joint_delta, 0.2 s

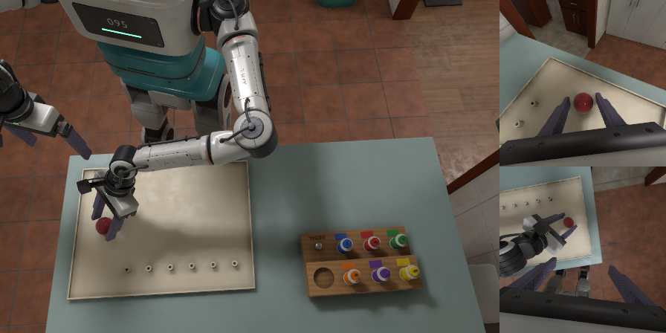R joints 109 22 -85 92 -72 101 -108, 435 -68 243, 0 0 -100, 0 -100 0, 128. L joints 86 29 -101 101 58 -52 -132, 554 15 36, 46 -33 -82, -59 -81 0, 62. Torso joints 405. Base. Camera 691 455 1030, -37 -10 -92, -25 97 0

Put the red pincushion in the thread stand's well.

L500500500500500500500480
